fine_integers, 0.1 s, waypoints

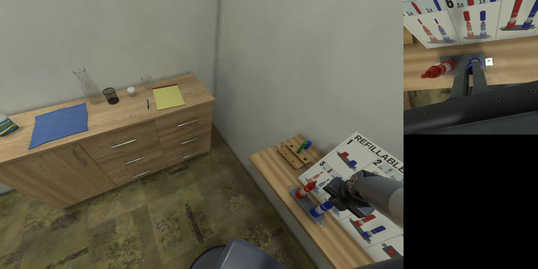R 442 -63 148, 33 -12 -94, -33 -94 0, 10. Base. Camera 4 199 732, 54 38 -75, 58 -81 0
44161,-6259,14786,29864,-5132,5396,985,0,0,0

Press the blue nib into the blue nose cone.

44261,-6273,14866,29896,-5145,5318,2147,26,62,0
